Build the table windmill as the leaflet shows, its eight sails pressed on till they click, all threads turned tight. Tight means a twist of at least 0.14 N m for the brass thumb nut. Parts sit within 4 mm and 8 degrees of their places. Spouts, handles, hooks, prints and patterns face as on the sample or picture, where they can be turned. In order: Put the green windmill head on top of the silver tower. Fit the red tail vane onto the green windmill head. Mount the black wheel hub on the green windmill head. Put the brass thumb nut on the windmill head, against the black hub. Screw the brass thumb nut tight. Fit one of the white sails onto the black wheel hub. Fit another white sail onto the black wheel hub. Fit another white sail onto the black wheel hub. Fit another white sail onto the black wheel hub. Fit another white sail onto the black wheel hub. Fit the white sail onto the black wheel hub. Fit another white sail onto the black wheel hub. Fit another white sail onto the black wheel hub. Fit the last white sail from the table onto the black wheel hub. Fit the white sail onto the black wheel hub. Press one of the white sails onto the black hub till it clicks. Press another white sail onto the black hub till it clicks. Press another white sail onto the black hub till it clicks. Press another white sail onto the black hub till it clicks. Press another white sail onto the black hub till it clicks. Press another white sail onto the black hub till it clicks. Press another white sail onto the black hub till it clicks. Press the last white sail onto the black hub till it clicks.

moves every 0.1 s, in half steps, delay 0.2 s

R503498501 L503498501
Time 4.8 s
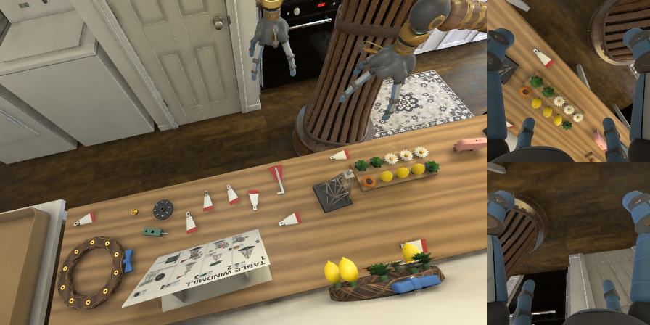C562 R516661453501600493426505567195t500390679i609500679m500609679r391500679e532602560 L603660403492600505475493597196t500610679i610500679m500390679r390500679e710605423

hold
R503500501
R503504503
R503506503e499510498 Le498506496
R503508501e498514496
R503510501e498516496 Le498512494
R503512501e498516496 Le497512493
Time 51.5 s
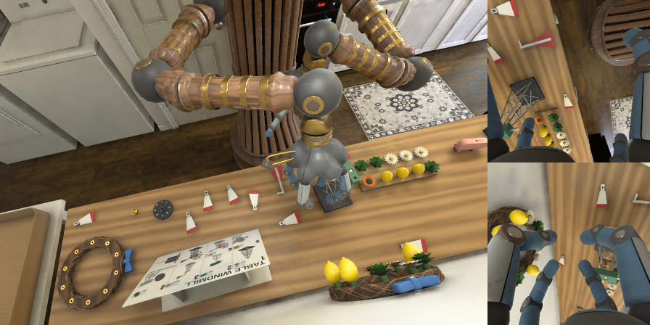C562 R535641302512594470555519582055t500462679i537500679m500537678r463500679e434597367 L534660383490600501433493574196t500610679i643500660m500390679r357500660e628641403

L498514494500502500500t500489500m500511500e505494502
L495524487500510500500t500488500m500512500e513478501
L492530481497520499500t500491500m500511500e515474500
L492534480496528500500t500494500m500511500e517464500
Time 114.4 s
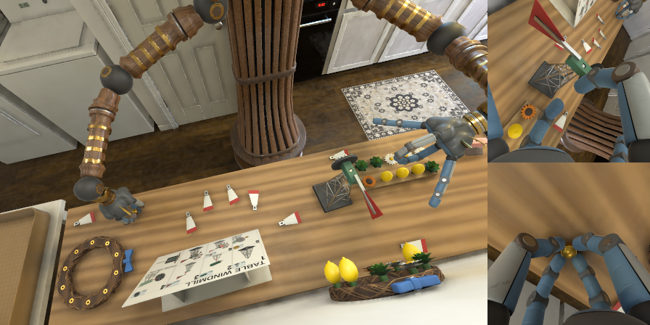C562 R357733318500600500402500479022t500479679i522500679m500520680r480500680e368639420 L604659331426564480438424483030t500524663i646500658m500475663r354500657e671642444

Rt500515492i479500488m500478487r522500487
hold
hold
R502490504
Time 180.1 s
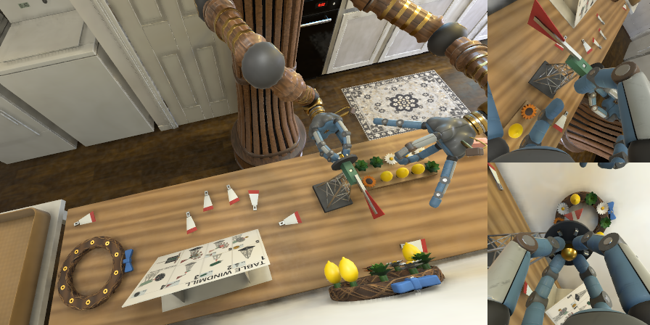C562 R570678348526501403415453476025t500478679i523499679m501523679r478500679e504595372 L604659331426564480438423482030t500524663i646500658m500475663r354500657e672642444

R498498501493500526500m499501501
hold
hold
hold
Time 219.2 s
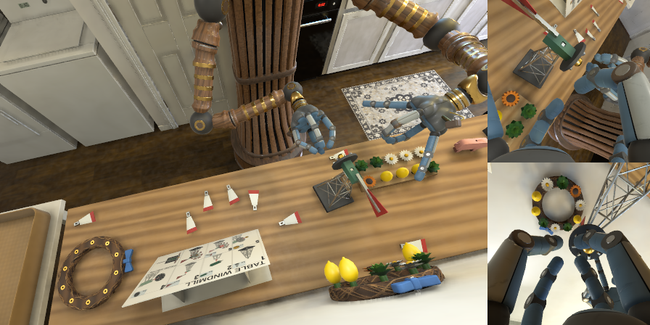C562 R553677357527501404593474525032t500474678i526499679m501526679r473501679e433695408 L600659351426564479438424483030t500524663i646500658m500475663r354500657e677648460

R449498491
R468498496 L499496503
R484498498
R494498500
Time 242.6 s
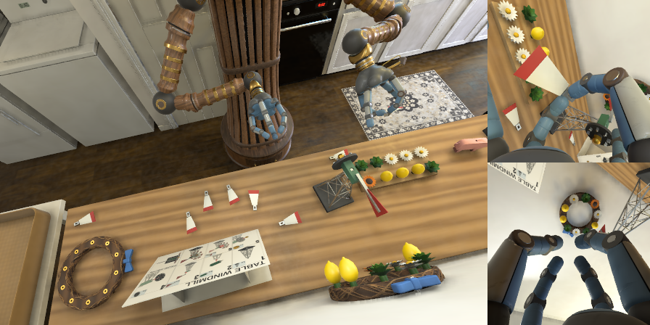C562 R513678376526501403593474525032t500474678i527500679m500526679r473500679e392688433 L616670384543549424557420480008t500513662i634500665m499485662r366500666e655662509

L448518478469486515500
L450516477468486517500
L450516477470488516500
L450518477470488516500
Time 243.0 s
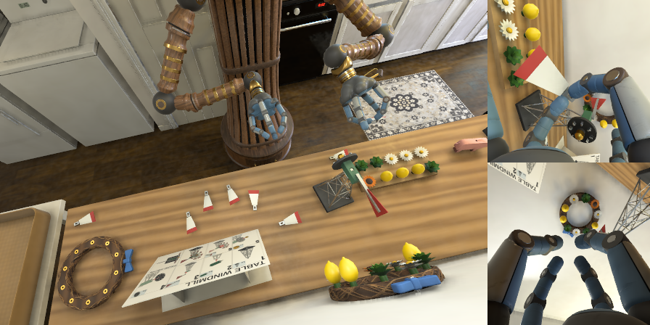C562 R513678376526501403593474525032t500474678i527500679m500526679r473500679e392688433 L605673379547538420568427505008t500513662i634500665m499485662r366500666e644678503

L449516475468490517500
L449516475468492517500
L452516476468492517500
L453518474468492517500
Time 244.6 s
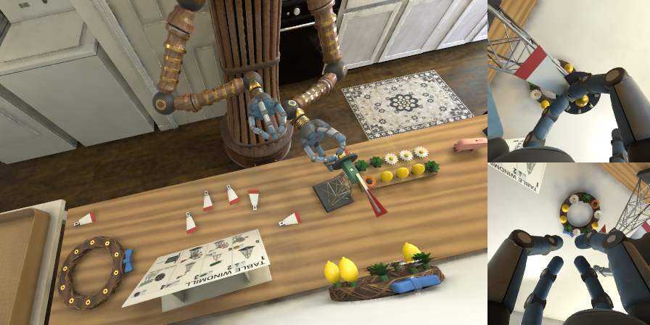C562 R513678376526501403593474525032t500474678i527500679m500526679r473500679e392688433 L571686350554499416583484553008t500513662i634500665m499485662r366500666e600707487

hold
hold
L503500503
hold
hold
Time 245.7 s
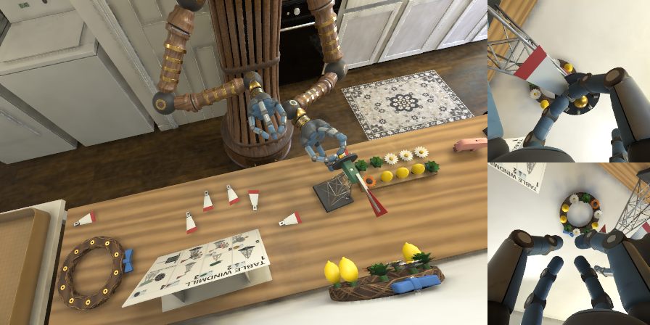C562 R513678376526501403593474525032t500474678i527500679m500526679r473500679e392688433 L571686350553499415584485553008t500513662i634500665m499485662r366500666e600707488

L508498484
L507498486
L503500490
L502498495497500503500
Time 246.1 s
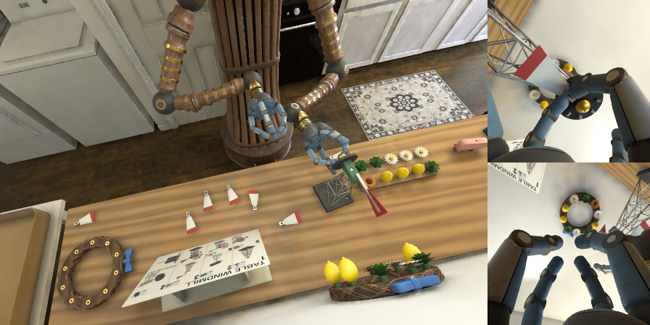C562 R513678376526501403593474525032t500474678i527500679m500526679r473500679e392688433 L573686347553497415584484552008t500513662i634500665m500485662r366500666e601706486

L501498497497500508500
L496498500495500515500
L494498500492500518500
L496498500493500516500
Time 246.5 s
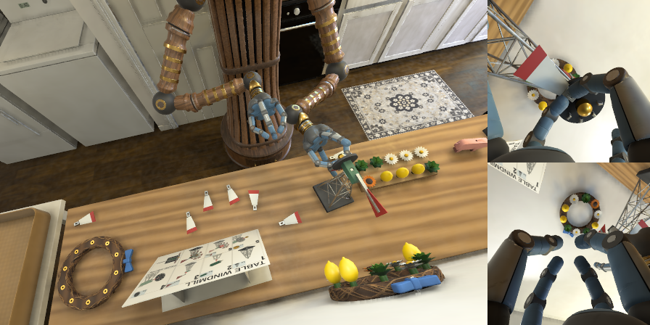C562 R513678376526501403593474525032t500474678i527500679m500526679r473500679e392688433 L573687345553497415584487553008t500513662i634500665m500486662r366500666e601706485

L498498501496500510500
hold
hold
Lt500497498i502500498m501505497r499500499
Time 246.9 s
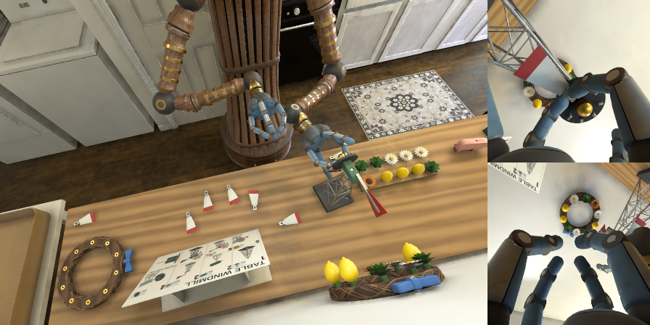C562 R513678376526501403593474525032t500474678i527500679m500526679r473500679e392688433 L572687344553500415585500553008t500513662i634500665m500486662r366500666e598707485

Lt500499499i501500499m500502499
L499498503t500501500i500500501m500499500r500500501
L496498512i499500501r500500501
L494498528t500501500r501500501
L496500553t500502500i502500498r498500498e501514540
L498502574i506500496r493500495e511514554
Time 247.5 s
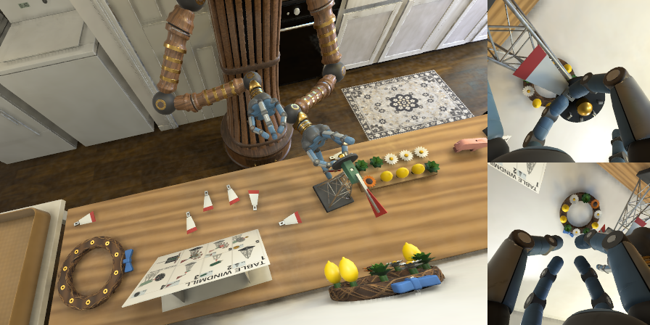C562 R513678376526501403593474525032t500474678i527500679m500526679r473500679e392688433 L572687345553500415585500553009t500514662i635500665m500485662r365500666e597708486

L506504588i509500495m500499501r491500493e549492547
L516506597i507500496r492500494e590464530
L528510601i505500497r495500496e595458537
L537514602e579468557
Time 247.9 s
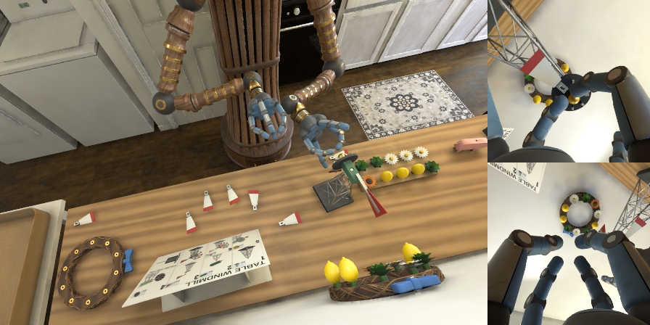C562 R513677376526501403593474525032t500474678i527500679m500526679r473500679e392688433 L571687360552500415585500552012t500516662i641500661m500485662r360500662e602709496

L547512600i502500498r499500499
L558510595
L573508580
L589506565r498500498
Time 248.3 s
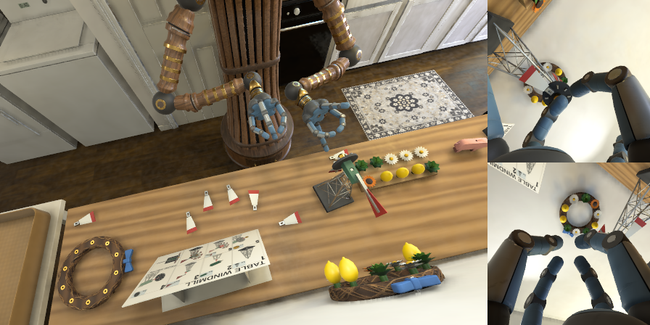C562 R513678376526501403593474525032t500474678i527500679m500526679r473500679e392688433 L579690382552499415585500552012t500516662i645500658m500484663r354500658e622700508

L601502547
L607500534501498502500
L608498521503500507500
L607496513505500513500
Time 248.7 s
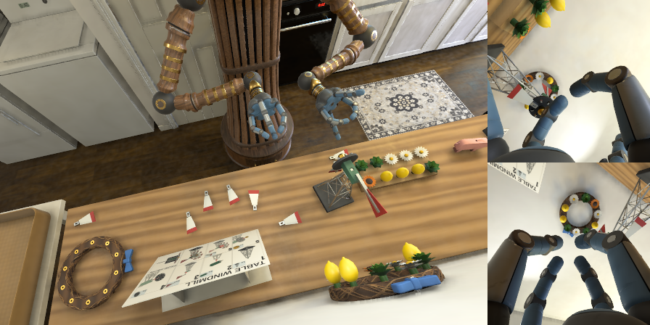C562 R513678376526501403593474525032t500474678i527500679m500526679r473500679e392688433 L597691396552499415585500552012t500516662i646500658m500484663r356500660e639687524

L593494506509498522500
L575492500512498530500
L561492497514498533500
L555492497514496535500
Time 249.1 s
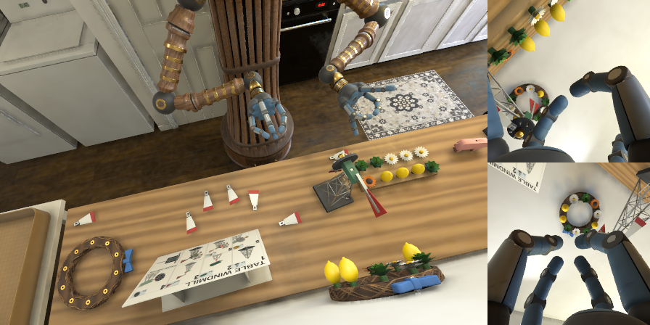C562 R513678376526501403593474525032t500474678i527500679m500526679r473500679e392688433 L620691399552508415585507553012t500516662i646500658m500484663r356500660e650672538

L552494496514494535500
L553496493514494535500
L546504486514494535500
L534512478514492533500
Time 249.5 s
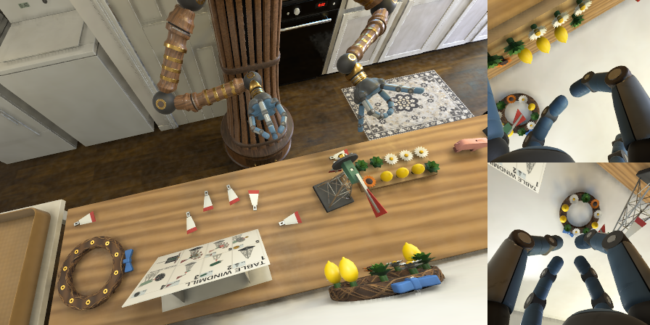C562 R513678376526501403593474525032t500474678i527500679m500526679r473500679e392688433 L633691398550530418579524557012t500516662i646500658m500484663r356500660e654662543

L505516474515490533500
L474518474515488533500
L453516476515488533500
L449516480517486532500
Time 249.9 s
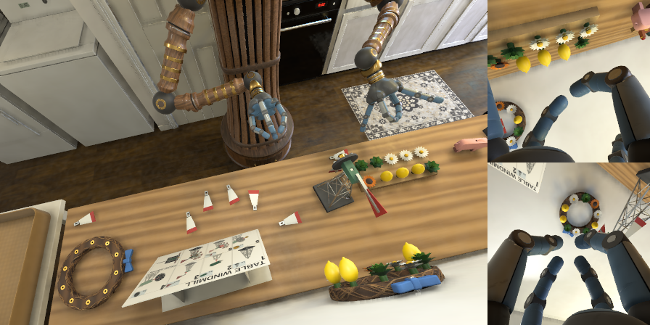C562 R513678376526501403593474525032t500474678i527500679m500526679r473500679e392688433 L640694394544551426567537564012t500516662i646500658m500484663r356500660e658656538

L450514483516486530500
L448512484516486530500e493512423
L448512484518484529500e491510419
L448512484519482527500e485514420
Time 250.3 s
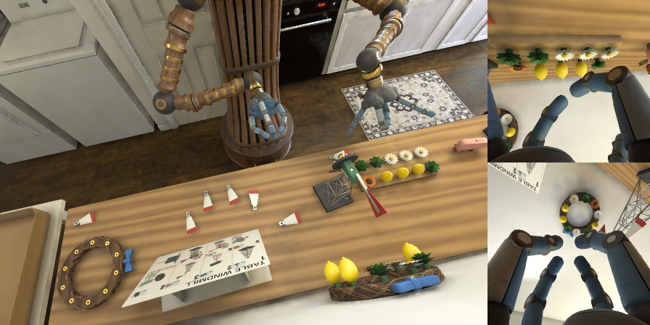C562 R513678376526501403593474525032t500474678i527500679m500526679r473500679e392688433 L630699389536569437550543575012t500516662i646500658m500484663r356500660e658660523

L448512484519482527500e479516422
L446512485519482527500e478516425
L448512484519480525500e476516425
L448512484521480524500e475514428
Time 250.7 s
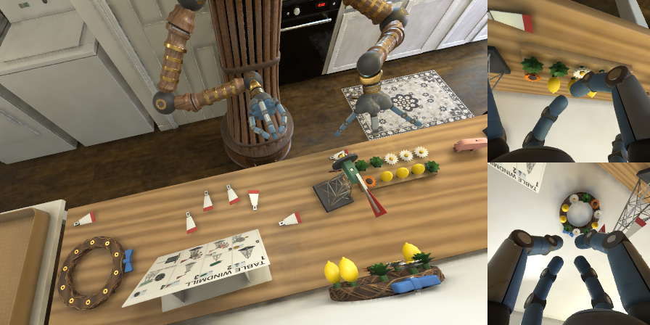C562 R513678376526501403593474525032t500474678i527500679m500526679r473500679e392688434 L619703386526584452530540586012t500516662i646500658m500484663r356500660e655663507

L448514484521480524500
L449516486522480521500
L451516485522480521500
L451518485522478521500e474494435
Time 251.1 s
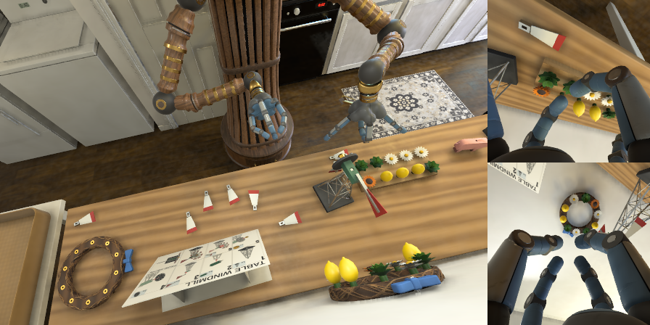C562 R513678376526501403593474525032t500474678i527500679m500526679r473500679e392688433 L607706383515594468509530595012t500516662i646500658m500484663r356500660e649667491

L448522484523478519500e484476433
L446524485524478516500e484470433
L444532484521482515500e482474440
L444540484515488511500e476490451
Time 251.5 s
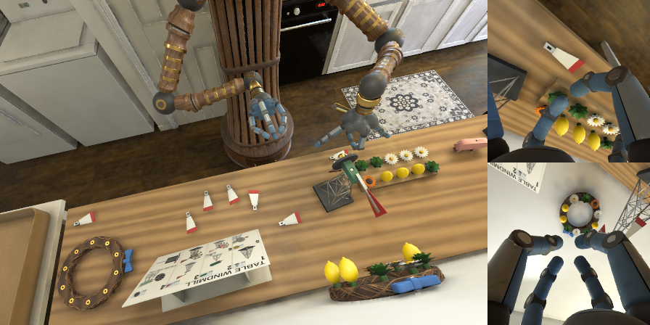C562 R513678376526501403593474525032t500474678i527500679m500526679r473500679e392688433 L596711380503599487490513599012t500516662i646500658m500484663r356500660e643666477

L459538489507494506500
L477528496
L492514501
hold
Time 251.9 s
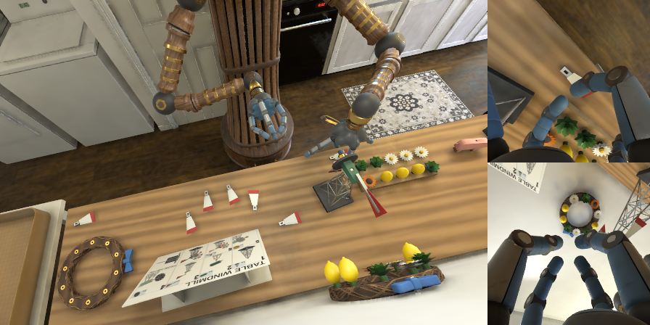C562 R513678376526501403593474525032t500474678i527500679m500526679r473500679e392688434 L585720377496600499479500598012t500516662i646500658m500484663r356500660e639664467

hold
hold
hold
hold
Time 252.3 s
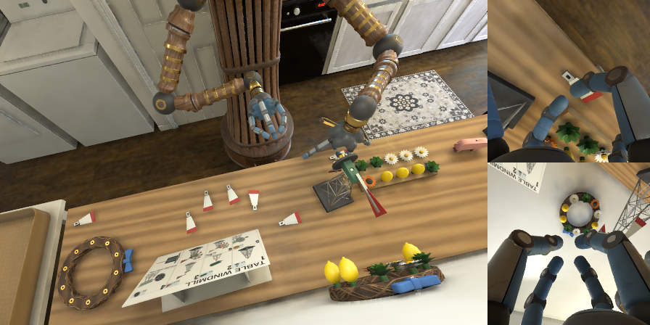C562 R513678376526501403593474525032t500474678i527500679m500526679r473500679e392688433 L584722377496600499479500598012t500516662i646500658m500484663r356500660e638665467

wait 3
L498514501500498500500t500505500m500495500
L498532501
L499548503
L499554503e489518505
L499544503
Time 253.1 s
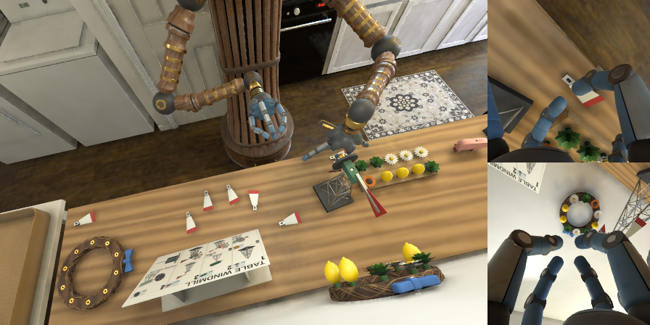C562 R513678376526501403593474525032t500474678i527500679m500526679r473500679e392688433 L584727376496600499478500598021t500520662i646500658m500480662r356500660e637667468

L499528503
L499512503
L499500503500500500500
hold
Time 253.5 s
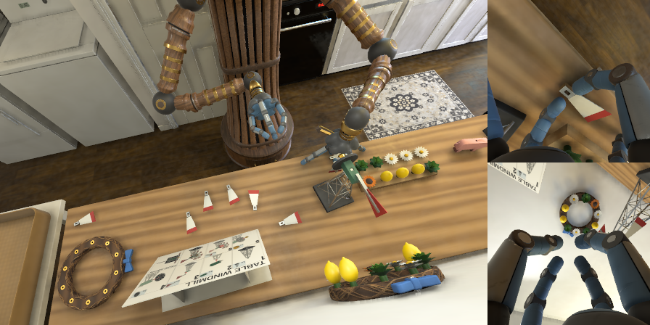C562 R513678376526501403593474525032t500474678i527500679m500526679r473500679e392688434 L584735377496600499478500598022t500521662i646500658m500479663r356500660e635670470

hold
L500498500t500498500m500502500r498500498
Lt500495500m500505500
hold
Lt500495500m500505500
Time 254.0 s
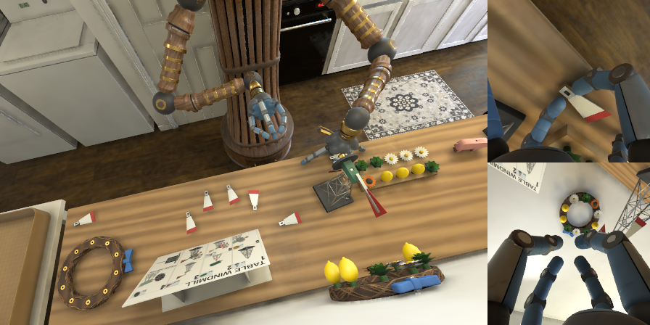C562 R513678376526501403593474525032t500474678i527500679m500526679r473500679e392688434 L584735377496600499478500598020t500520662i646500658m500480663r357500660e635670470

Lt500495500m500505500
Lt500495500m500505500
Lt500498500m500502500
Lt500499498i499500501m500503497
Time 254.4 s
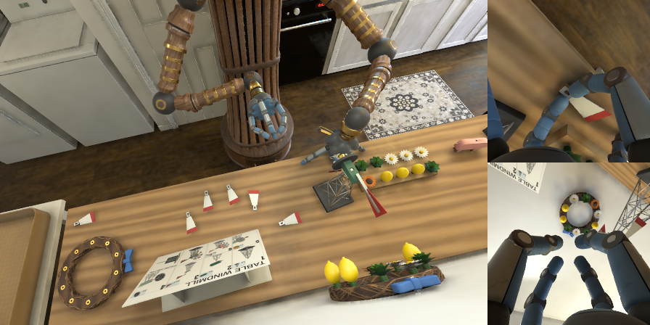C562 R513678376526501403593474525032t500474678i527500679m500526679r473500679e392688434 L584735377496600499478500598009t500514663i646500658m500486663r357500660e635670470

Lt500498497i495500505m500506495r501500500
Li493500506r503500502
Lt500496498r503500503
Li495500504r502500501
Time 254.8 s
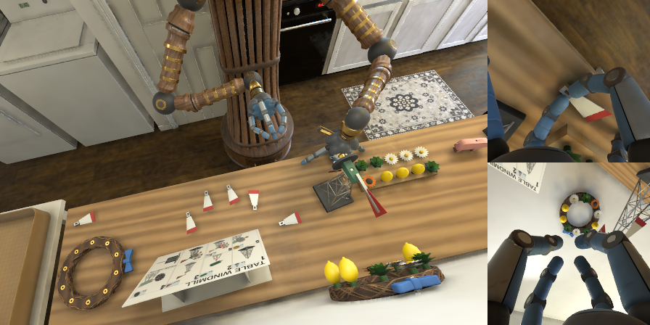C562 R513678376526501403593474525032t500474678i527500679m500526679r473500679e392688434 L584735376496600499478500598008t500514662i644500660m500486663r360500662e635670470

Li497500502m500506496r502500501
Lt500495497i502500498m500507495r498500498
Li502500498r498500498
Li502500498
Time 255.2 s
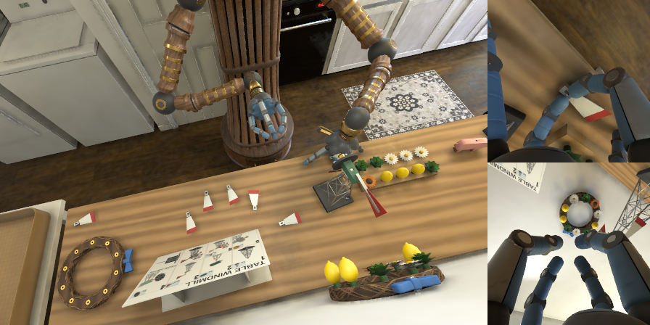C562 R513678376526501403593474525032t500474678i527500679m500526679r473500679e392688434 L584735377496600499478500598008t500513663i633500668m500486663r364500665e635670469

Lr498500498
Li502500498
Li502500499r498500498
Lr498500498
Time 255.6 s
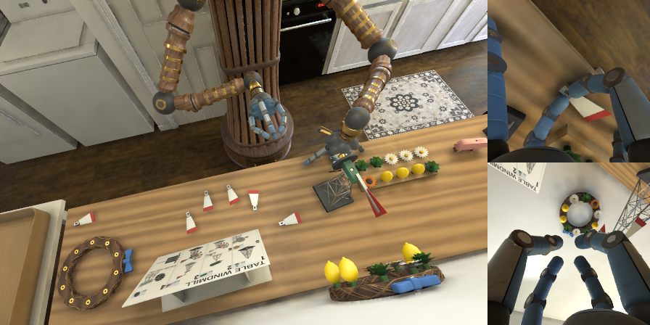C562 R513678376526501403593474525032t500474678i527500679m500526679r473500679e392688434 L584735377496600499478500598008t500513663i629500671m500486663r361500663e635670469

hold
hold
hold
L498488501
L498474501
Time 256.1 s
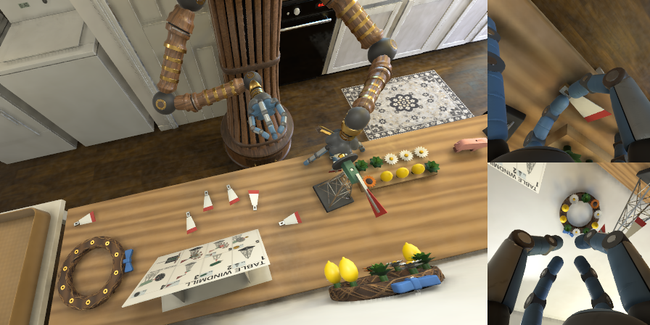C562 R513678376526501403593474525032t500474678i527500679m500526679r473500679e392688434 L584735377496600499478500598008t500513663i630500670m500486663r359500661e635670470

L499450503495504498500
L497434503490510496500e519474499
L497434503484516493500e524472505
L497446503479522491500e525478514
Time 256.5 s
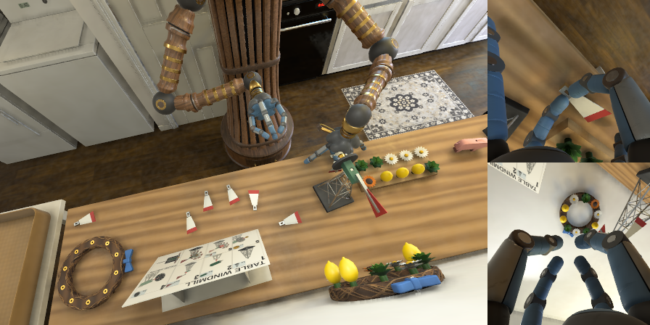C562 R513678376526501403593474525032t500474678i527500679m500526679r473500679e392688434 L584730376496600498479502598008t500513663i630500670m500486663r359500661e636669469

L498456505476524488500e523484521
L500460504475526486500e524484523
L505462507477526486500e526482526
L506464510476524484500e525484531
